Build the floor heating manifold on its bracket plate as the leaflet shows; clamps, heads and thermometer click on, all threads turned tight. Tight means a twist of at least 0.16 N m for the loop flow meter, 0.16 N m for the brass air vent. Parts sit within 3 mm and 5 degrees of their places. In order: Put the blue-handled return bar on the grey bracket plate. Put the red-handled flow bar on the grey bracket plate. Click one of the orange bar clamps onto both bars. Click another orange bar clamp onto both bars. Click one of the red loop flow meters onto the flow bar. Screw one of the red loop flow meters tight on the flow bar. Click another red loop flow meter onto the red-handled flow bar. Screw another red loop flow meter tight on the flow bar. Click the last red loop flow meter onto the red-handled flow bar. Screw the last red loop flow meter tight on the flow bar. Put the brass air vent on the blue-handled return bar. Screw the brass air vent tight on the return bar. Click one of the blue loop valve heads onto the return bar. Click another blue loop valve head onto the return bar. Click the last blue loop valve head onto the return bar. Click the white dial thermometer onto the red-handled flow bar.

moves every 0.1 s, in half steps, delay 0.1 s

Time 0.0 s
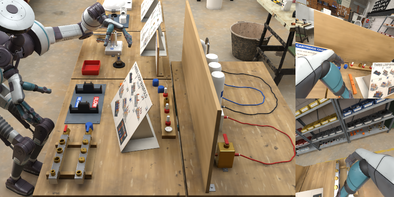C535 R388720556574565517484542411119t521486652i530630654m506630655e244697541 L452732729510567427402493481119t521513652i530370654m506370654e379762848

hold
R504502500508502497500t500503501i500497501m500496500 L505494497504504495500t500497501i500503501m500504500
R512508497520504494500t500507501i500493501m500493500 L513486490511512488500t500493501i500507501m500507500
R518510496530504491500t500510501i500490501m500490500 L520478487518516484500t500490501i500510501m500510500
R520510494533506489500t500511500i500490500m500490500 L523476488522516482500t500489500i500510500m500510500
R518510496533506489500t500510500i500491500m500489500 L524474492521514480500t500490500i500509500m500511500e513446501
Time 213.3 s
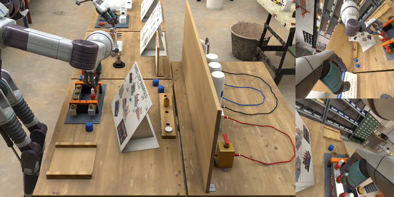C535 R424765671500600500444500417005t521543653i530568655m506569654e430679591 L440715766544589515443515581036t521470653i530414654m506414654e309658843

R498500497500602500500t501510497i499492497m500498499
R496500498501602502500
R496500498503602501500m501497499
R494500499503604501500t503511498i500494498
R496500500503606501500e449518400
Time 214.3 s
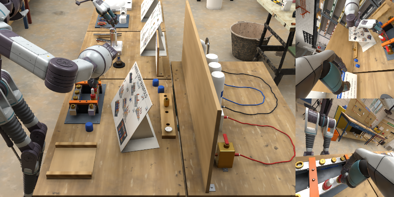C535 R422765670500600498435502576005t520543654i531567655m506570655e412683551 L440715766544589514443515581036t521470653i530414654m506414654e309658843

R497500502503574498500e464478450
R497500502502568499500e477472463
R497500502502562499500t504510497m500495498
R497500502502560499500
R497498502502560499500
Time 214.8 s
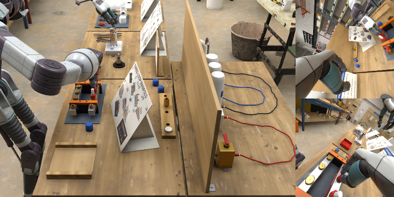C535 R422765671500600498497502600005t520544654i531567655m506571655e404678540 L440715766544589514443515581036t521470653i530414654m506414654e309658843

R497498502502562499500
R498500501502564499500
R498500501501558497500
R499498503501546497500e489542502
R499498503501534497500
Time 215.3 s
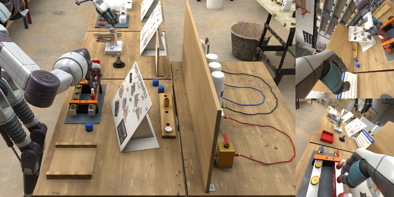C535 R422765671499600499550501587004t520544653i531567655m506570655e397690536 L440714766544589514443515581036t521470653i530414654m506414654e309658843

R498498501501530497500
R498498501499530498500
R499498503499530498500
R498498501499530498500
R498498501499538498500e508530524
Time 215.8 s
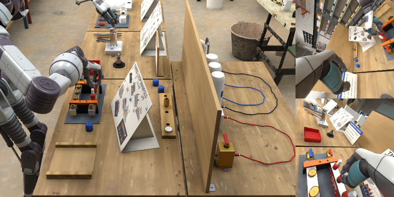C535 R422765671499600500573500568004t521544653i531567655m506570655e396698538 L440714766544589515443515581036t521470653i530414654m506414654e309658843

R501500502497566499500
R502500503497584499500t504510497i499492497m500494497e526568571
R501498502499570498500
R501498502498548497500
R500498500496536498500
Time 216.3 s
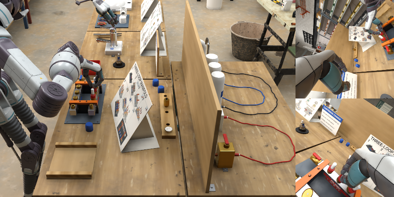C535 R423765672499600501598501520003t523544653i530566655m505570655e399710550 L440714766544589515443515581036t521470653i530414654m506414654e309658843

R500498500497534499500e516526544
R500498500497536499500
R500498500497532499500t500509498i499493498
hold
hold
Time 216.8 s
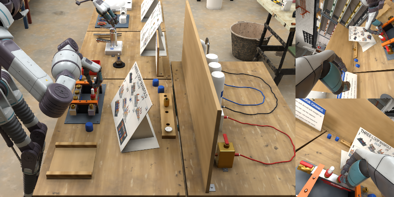C535 R423765672500600500599500488003t524545653i530566655m505570654e402719560 L440715766544589515443514581036t521470653i530414654m506414654e309658843

hold
hold
Rt500506498i500495498m501496498
R499500498500498500500t500501500i500499500m500499500
R499500498500494500500t500499500i500501500m500501500
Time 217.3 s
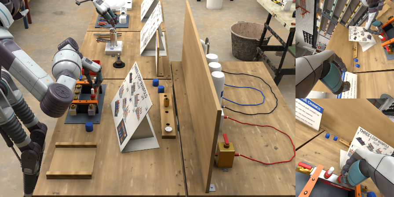C535 R423765672500600500599500486003t523545653i530566655m506570655e402719561 L440715766544589515443515581036t521470653i530414654m506414654e309658843

R499498498500494500500
R499500498500494500500t500499500i500501500m500501500
R499500498500488500500t500499500i500501500
R499500498500454500500t500496500i499504500m500504500e493458450
R499500498500418500500t499493499i499512499m500508499
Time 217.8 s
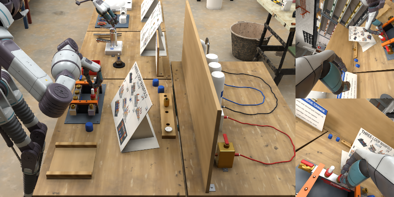C535 R423765672500600500600500497007t523543654i530569656m505573655e402718559 L440715766544589514443515581036t521470653i530414654m506414654e309658843

R497498495502400499500t499492500i499517499m500510499e472412402
R494498494503398501500t498495500i500509499m500505500
R497498495504404502500t499498500i500502500
R499498498505410504500t499500500i500497500e492414453
R502498499504418502500
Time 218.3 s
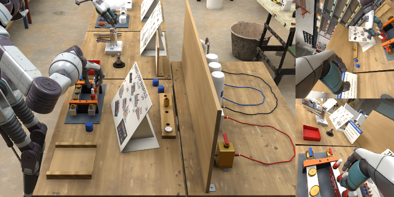C535 R422766671501600498567501575026t522535653i530582655m505581655e397698539 L440714766544589515443515581036t521470653i530414654m506414654e309658843

R503496498504428502500
R502500496502436503500
R503498498502438503500
R502498499502440503500e536432524
R503500498501442502500
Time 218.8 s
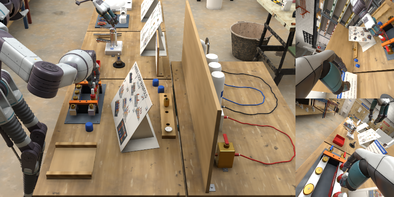C535 R422765671501600499509501600025t521535653i529580654m505581655e402679538 L440714766544589515443514581036t521470653i530414654m506414654e309658843

R504500500501444502500e531468530
R502502499499438503500
R504498500501432502500e530508540
R502500499499426503500
R503500501498414501500
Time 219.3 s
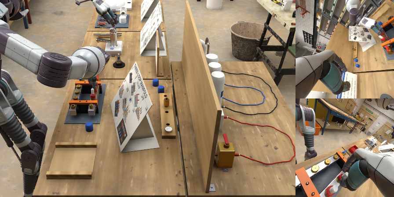C535 R422765670501600500453500588025t521535653i529580654m505581655e410673546 L440714766544589515443514581036t521470653i530414654m506414654e309658843

R503500501498402501500e551516581
R504500502498398501500e557504594
R505498504498396501500
R502500503497396502500e550492606
R502500503496396500500
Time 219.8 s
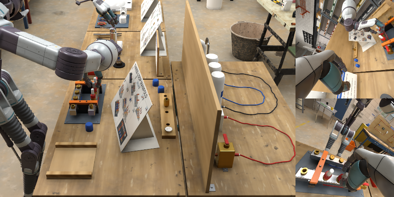C535 R423765670500600501402500518025t521535653i529580654m505581655e421677565 L440715766543589515443514581036t521470653i530414654m506414654e309658843

R502498503497396499500e539478601
R499504503497396499500
R502500503497396499500e528474586
R500498504497400499500
R500498504496434498500
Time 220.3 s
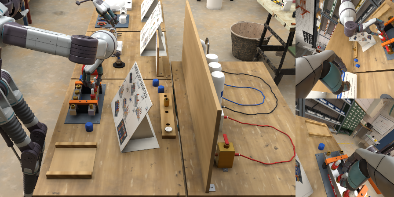C535 R424765670499600501428500430025t521535653i529580654m505581655e430672589 L440715766544589515443514581036t521470653i530414654m506414654e309658843

R498500501496474498500
R500500500499494498500
hold
hold
Rt500502500i500499500m501498500
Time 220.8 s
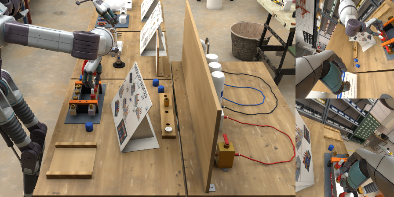C535 R424765671500600500444500417025t521535653i529580654m505581655e432670595 L440714766544589515443514581036t521470653i530414654m506414654e309658843

R500500500t500505500i500496500m501495500
Rt500505500i500495500m500495500
Rt500505500i500495500m500495500
Rt500505500i500495500m500495500
Rt500505500i500495500m500495500
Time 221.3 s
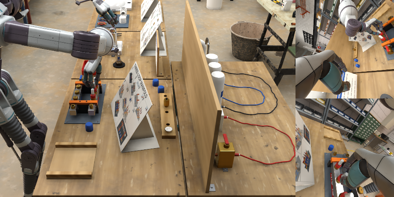C535 R424765671500600500444500417013t522541653i529575655m506575655e432670595 L440714766544589515443515581036t521470653i530414654m506414654e309658843

Rt500500499i500495500m500495500
Ri500495500m500494500
Ri501500500m500494500
Rt500505499i500498499m500500499
Rt500510498i500496498m500500498
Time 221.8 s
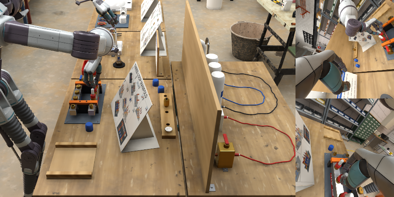C535 R424765670500600500444500417008t522541653i530570655m506568656e432670595 L440714766544589515443515581036t521470653i530414654m506414654e309658843

hold
R500500500500506500500
R499500498500540500500t500507499m500498499e494506480
R498500497500578500500
R498500497500598500500t501507498m500497499e481524432
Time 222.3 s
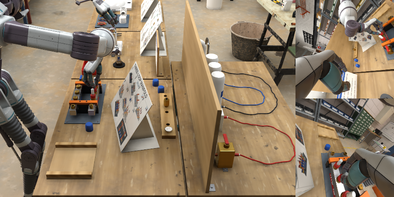C535 R424765671501600499429500430006t521544653i530570654m506570654e431670593 L440714766544589514443515581036t521470653i530414654m506414654e309658843

R497500495501604502500t502508498i499495499e475522419
R496500498501606502500t503509497i499495498
R496500498503606501500e459516401
R496500498503604501500i500495498
R494500499503604501500e450504397
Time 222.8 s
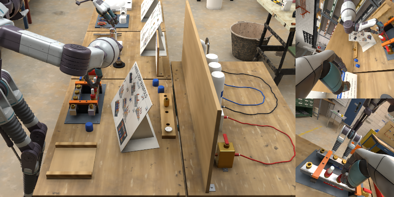C535 R423765670501600499402501518005t521544653i530570654m505570654e424676572 L440714766544589514443515581036t521470653i530414654m506414654e309658843

R494500499503604501500
R496498500502604499500e444488407
R496498500504592500500
R496498500504578500500e461476442
R496500500503570498500
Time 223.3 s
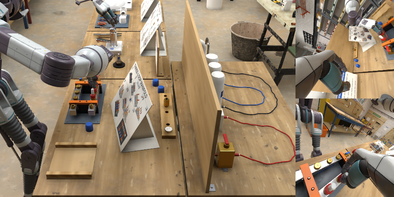C535 R422766670500600498454501589005t521544653i530569654m505570654e412674549 L440714766544589514443515581036t521470653i530414654m506414654e309658843

R497500502502564499500
R497498502502560499500e473504468
R497498502502558499500e462546462
R497498502502558499500e455574462
R497498502501560497500
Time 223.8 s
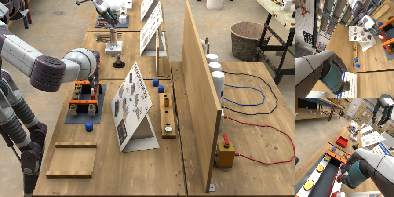C535 R422766671499600499510501599005t521544653i530569654m505570654e405674540 L440715766544589514443515581036t521470653i530414654m506414654e309658843

R497498502501562497500
R498498504501560497500t503508498m501496498
R498498504501550497500
R499498503501538497500
R499498503501530497500
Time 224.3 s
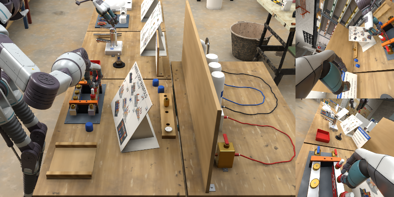C535 R422766671499600500558501582005t521544653i530569654m506570654e397691536 L440714766544589514443515581036t521470653i530414654m506414654e309658843

R499498503500528496500
R499498503498530497500e504524514
R499498503499530498500
R499498503499532498500
R499498503499556498500
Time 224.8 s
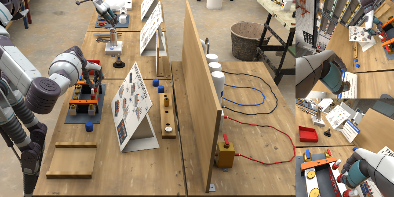C535 R422766671499600500578500563005t522545653i530570654m506570654e396698538 L440714766544589515443515581036t521470653i530414654m506414654e309658843

R500498504497584499500e526572571
R502498503497600499500e538576594
R502498503496598498500e542566606
R501498502496568498500
R499498503496528498500
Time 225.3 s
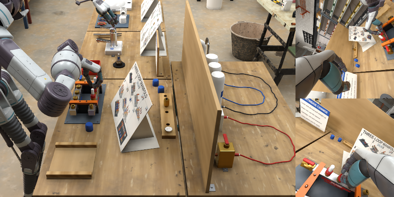C535 R423766672499600501600501491005t522545653i530570654m506570654e402714556 L440715766544589515443514581036t521470653i530414654m506414654e309658843

hold
Rt502506498
Rt502505499i499496499
hold
Rt501504499i500497499m500498499
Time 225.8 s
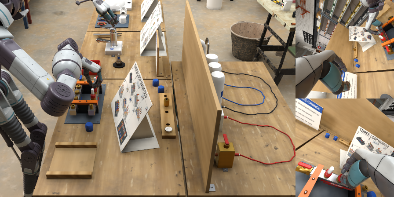C535 R423766672500600500599500486005t522544653i530570655m506570654e403717561 L440714766544589515443514581036t521470653i530414654m506414654e309658843

R500498500500498500500t500501500i500499500m500499500
R500498500500496500500t500500499i500501500m500501500
R500498500500494500500t500499500
R500500500500494500500i500501500m500501500
R499500498500496500500t500499500i500501500m500501500
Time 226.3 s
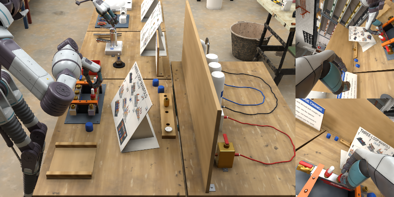C535 R423765672500600500599500489008t522543653i530571655m506572655e403717560 L440714766544589515443515581036t521470653i530414654m506414654e309658843

R499500498500480500500t500496500i500504500m500504500e501476478
R499500498500442500500t500493500i500510499m500510499
R498500497500412500500i500510499m501510499e476422409
R497498495503398501500i500505500m500505500
R497496495504398502500t499499500m500500501e470412418
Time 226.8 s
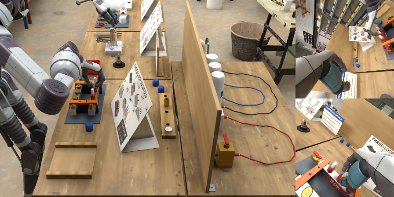C535 R422766672500600498594500535024t522537653i530581654m506582654e401707549 L440714766544589514443515581036t521470653i530414654m506414654e309658843

R498498497504406502500
R501498497504412502500i500499500e497416462
R501500497504422502500
R503498498504432502500
R502500499502436503500
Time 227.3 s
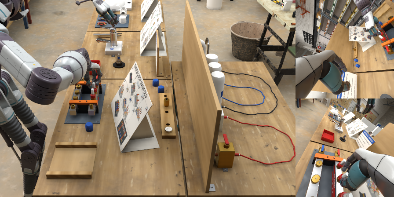C535 R422766671501600498539501592024t521536653i530580654m506581655e399685537 L440715766544589515443515581036t521470653i530414654m506414654e309658843

R503498498502440503500e535424523
R503500498502444503500e538428531
R504500500501446502500
R503500498499446503500e526476531
R502500499499440503500
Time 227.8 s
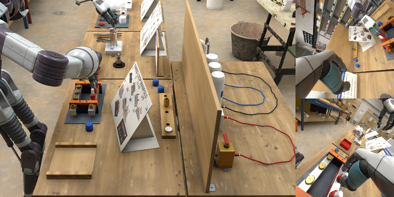C535 R422766670501600500486500599024t521536653i530580654m506581655e407669542 L440715766544589515443514581036t521470653i530414654m506414654e309658843

R502498499501434502500e525516536
R499504498499428503500
R504500500498416501500e541522562
R504500502498404501500
R504500502498398501500e554508594
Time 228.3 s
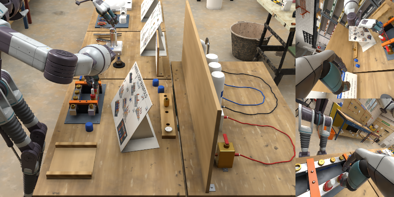C535 R423765670501600501427500568024t521536653i530580654m506581655e414672552 L440714766544589515443514581036t521470653i530414654m506414654e309658843

R504502502498396501500
R504500502497396499500e550490606
R502500503496396500500
R502498503497396499500e539480603
R499502503497396499500
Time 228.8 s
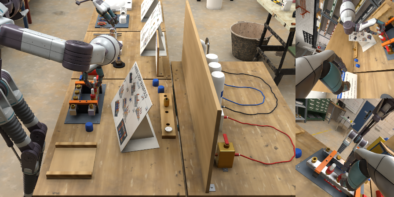C535 R423765670500600502402500480024t521536653i530580654m506581655e426673576 L440714766544589515443514581036t521470653i530414654m506414654e309658843

R502500503496396498500e527474589
R502500503496400498500
R499498503496434498500
R498498501497474499500
R500500500497494499500
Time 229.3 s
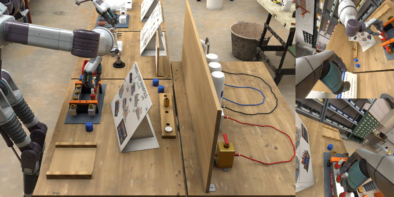C535 R423765671500600500443500418024t521536653i530580654m506581655e432668595 L440715766544589515443515581036t521470653i530414654m506414654e309658843

hold
Ri500499500m500498499
Rt500504500i500496500m500494499
Ri500496500
Rt500504500i500496500m500496500
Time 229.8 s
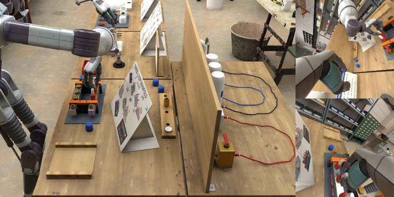C535 R424766671500600499444499417019t521538653i530578654m506577654e432668596 L440715766544589515443515581036t521470653i530414654m506414654e309658843

Rt500504500i500495500m500496500
Rm500496500
Rt500504500i500495500m500496500
Rt500499500i500495500m500496500
Rt500498500i500495500m500496500
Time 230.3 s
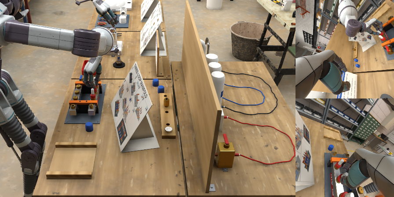C535 R424765671500600499444499417009t521542653i530571655m506571654e432668596 L440714766544589515443515581036t521470653i530414654m506414654e309658843

Ri500500499m500495500
Ri500501499m500498500
Rt500505499i500496499m500500499
Rt501509498i499493499m500500499
Rt501507498i499494499
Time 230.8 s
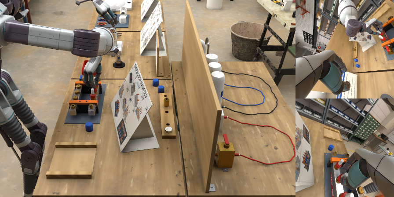C535 R423765671500600499444499417007t521541653i530570655m506568654e432668596 L440714766544589515443515581036t521470653i530414654m506414654e309658843

R500500500500504500500m500498499
R500500500502538499500e495504477
R499500498502580499500t501506499
R498500497500602500500t501507499i500494498e481524427
R500500496501606502500
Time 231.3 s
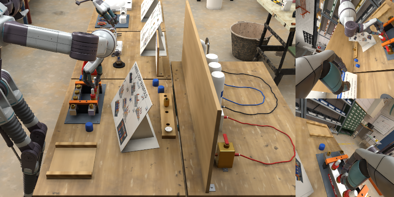C535 R423766671501600499417500444006t521542653i530569655m505568654e431670591 L440715766544589514443515581036t521470653i530414654m506414654e309658843

R498500497501604502500t502509498i500494498m501497499e469518409
R498500497501604502500
R497500499503606501500e455508398
R496500498503606501500
R498500497502606499500e446494399
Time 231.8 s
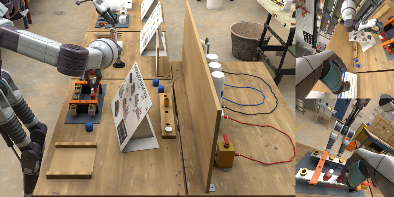C535 R423766670500600498407501536005t520543653i530567654m506569655e423674568 L440714766544589514443515581036t521470653i530414654m506414654e309658843

R497500499503604501500t502509498i499494498m500494498
R497500499504594500500e451478422
R499500498504582500500
R499500498502572499500e477452463
R497500499502564499500
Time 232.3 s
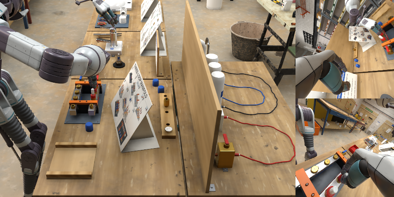C535 R422766670500600499466501594005t520543653i530568655m506569655e412669548 L440714766544589515443515581036t521470653i530414654m506414654e309658843

R497500499502556499500e482480476
R497500499503552501500e474522466
R497500499502548499500
R496498498502540499500
R497498499502528499500
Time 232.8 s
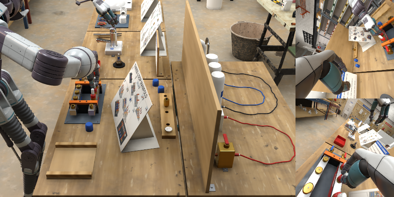C535 R422766671499600499515501599005t520543653i530567655m506569655e407668541 L440715766544589514443515581036t521470653i530414654m506414654e309658843

R497500499500522500500
R497500499499520498500
R497500499499520498500
R497500499500520500500t503509497
R497498499500520500500
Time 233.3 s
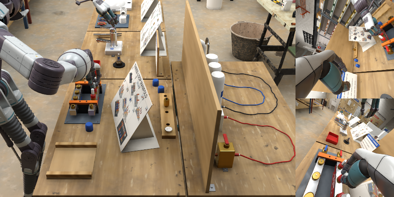C535 R422766671499600499535501594005t520543653i530567655m506569655e403676538 L440715766544589514443515581036t521470653i530414654m506414654e309658843

R497498499499520498500
R497500499499522498500e492520495
R497498499502522499500
R497498499500522500500
R497500499500526500500
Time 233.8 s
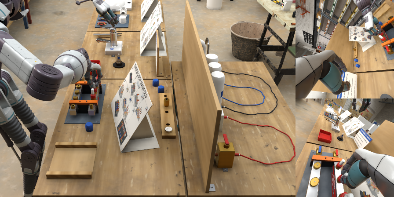C535 R422766671499600500552500585005t521543653i530567655m506569655e401682537 L440715766544589515443515581036t521470653i530414654m506414654e309658843

R497500499499530498500
R497498499499530498500
R497498499499530498500
R500498500500530500500e503524512
R497498499500530500500
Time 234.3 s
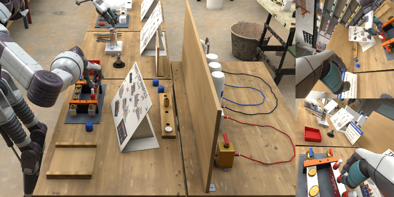C535 R422766671500600500573500569005t521543653i530568655m506569655e400690539 L440715766544589515443515581036t521470653i530414654m506414654e309658843

R498500501499548498500
R498500501497578499500e523564559
R501500502497600499500
R501500502497606499500e537584604
R498500501497580499500
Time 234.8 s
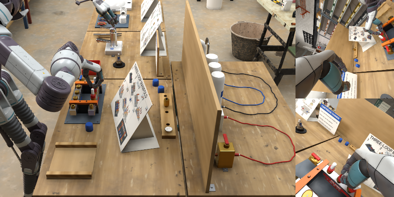C535 R423766672499600501599501511004t522543653i530568655m506569655e403703550 L440714766544589515443514581036t521470653i530414654m506414654e309658843

R498498501496536498500
hold
Rt502508498i500493497
hold
Rt501504499i500496499m500496498
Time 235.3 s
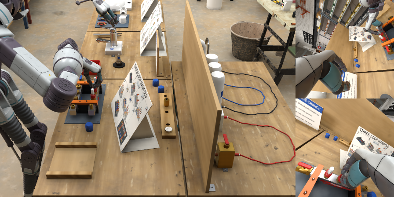C535 R423766672500600500599500486004t522543653i530568655m506569655e406712561 L440714766544589515443514581036t521470653i530414654m506414654e309658843

R497498499500498500500t500501500i499499500m500499500
R497498499500496500500t500499500i499501500m500501500
R497500499500496500500
R497500499500494500500t500499500i500501500m500501500
R499500498500494500500t500498500
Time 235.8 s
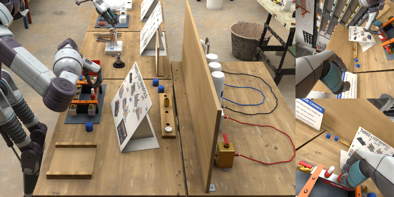C535 R423766672500600500599500488008t522542653i530570655m505571655e406711560 L440715766544589515443515581036t521470653i530414654m506414654e309658843

R499500498500480500500t500496500i500503500m500504500
R499500498500444500500t500492500i500511499m501510499e487450442
R496500498500412500500i500513499m501512498
R497498495501398502500t500497500i500508499m500506499e467412405
R497498495504398502500i500501500m500501500
